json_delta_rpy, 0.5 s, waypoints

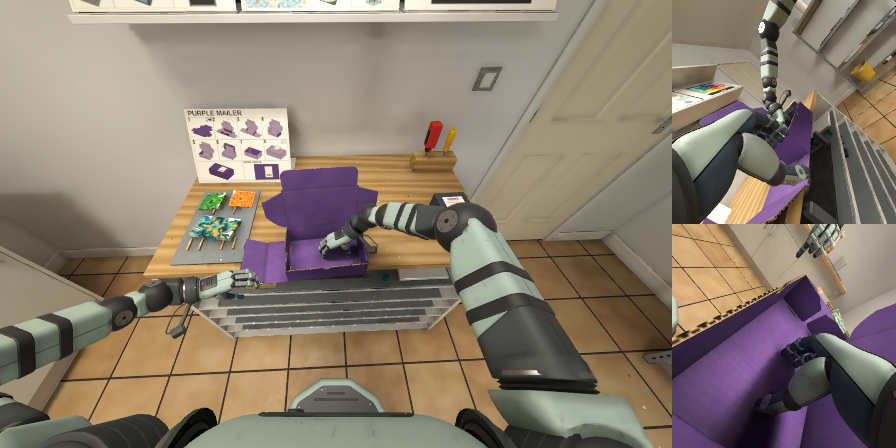R 541 2 864, 2 1 -100, -10 100 1, 66, tips 11 0 105, 18 78 105, 3 79 105, -10 79 102. L 383 244 929, 20 -54 -82, -29 76 -58, 48, tips 13 -9 105, 18 -70 105, 4 -69 105, -11 -70 103. Base. Head 0 50. Camera 123 3 1522, 64 0 -76, 0 -100 0

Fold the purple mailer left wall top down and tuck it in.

{"right": {"position": {"x": -0.3, "y": -3.5, "z": -15.6}, "rotation": {"roll": -0.1, "pitch": 0.8, "yaw": -0.3}, "grip": 0.64, "thumb": {"thumb_x": 0.1, "thumb_y": 13.2, "thumb_z": 0.4}, "index": {"index_x": -0.8, "index_y": 0.3, "index_z": 0.1}, "middle": {"middle_x": -1.6, "middle_y": -6.4, "middle_z": 1.0}, "ring": {"ring_x": 0.0, "ring_y": 0.2, "ring_z": 0.0}}, "left": {"position": {"x": 3.4, "y": 1.6, "z": -96.5}, "rotation": {"roll": -11.4, "pitch": -1.4, "yaw": 7.8}, "grip": 0.60, "thumb": {"thumb_x": 0.0, "thumb_y": 0.1, "thumb_z": 0.0}, "index": {"index_x": 0.0, "index_y": -0.4, "index_z": 0.2}, "middle": {"middle_x": 0.0, "middle_y": -0.1, "middle_z": 0.0}, "ring": {"ring_x": 0.0, "ring_y": -0.2, "ring_z": 0.0}}, "base": {"forward": -0.1, "left": -0.1, "turn_left": 0.0}, "head": {"pan": 0.2, "tilt": 0.0}}
